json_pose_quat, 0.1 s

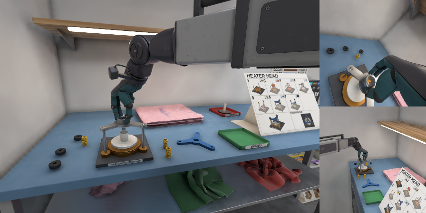R 546 456 126, 1 -2 -100, 83 56 0, 32, tips 15 21 122, 24 67 123, 6 69 123, -8 29 64, -17 31 56. Base. Camera 72 425 291, 95 -18 -26, -18 -98 2
{"arm": {"position": [0.546, 0.456, 0.126], "rotation": [0.008, 0.470, 0.883, -0.005], "gripper": 0.032, "thumb": [0.015, 0.021, 0.122], "index": [0.024, 0.067, 0.123], "middle": [0.006, 0.069, 0.123], "ring": [-0.008, 0.029, 0.064], "little": [-0.017, 0.031, 0.056]}, "base": [0.000, 0.000, 0.000]}

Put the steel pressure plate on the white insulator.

{"arm": {"position": [0.547, 0.456, 0.114], "gripper": 0.017, "thumb": [0.016, 0.041, 0.117], "index": [0.023, 0.058, 0.121], "middle": [0.006, 0.059, 0.120], "ring": [-0.008, 0.029, 0.063], "little": [-0.016, 0.030, 0.057]}}
